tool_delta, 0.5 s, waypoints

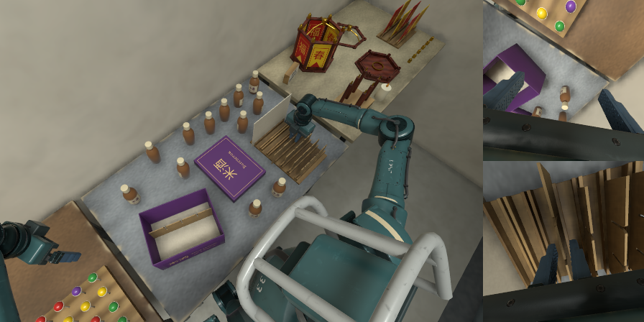R 264 921 612, 0 100 0, 70 0 -71, 19. L -434 689 118, 6 99 11, -90 1 43, 110. Base. Camera 1008, 4 88 47, 100 -4 0

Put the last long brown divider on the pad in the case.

R499500499501500500481 L501501501 B500500500
